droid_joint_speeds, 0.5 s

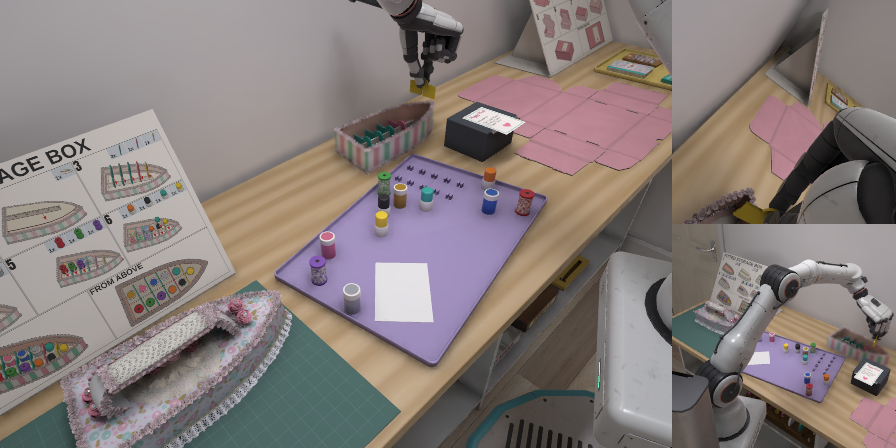R joints 29 42 68 -70 85 75, 601 -478 148, -4 -10 -99, -39 -92 10, 0, tips 21 56 176, 23 75 178, 9 64 89, -14 61 79, -31 59 72. Torso joints 485. Base. Camera 327 534 570, 36 -68 -64, -90 -42 -5

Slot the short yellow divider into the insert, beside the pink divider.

[-0.04, 0.29, -0.35, -0.08, 0.30, 0.04, 1.00, 0.000, 0.000, 0.000, 0.000, 0.000, 0.000, 0.000, 0.000, 0.000, 0.000, 0.000, 0.000, 0.000, 0.000, 0.000, 0.000, 0.000, 0.000, 0.000]
